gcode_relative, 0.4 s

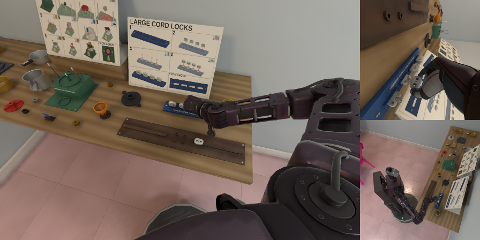R 493 -245 57, 62 -46 -64, 60 80 0, 19, tips 13 17 104, 13 60 105, 6 37 56, -8 35 50, -18 34 45. Base. Head -22 54. Camera 118 -30 551, 54 -22 -81, -38 -93 0

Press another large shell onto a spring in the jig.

G91 G1 X0.6 Y-0.5 Z-1.4 A0.1 B0.0 C0.5 S4.1
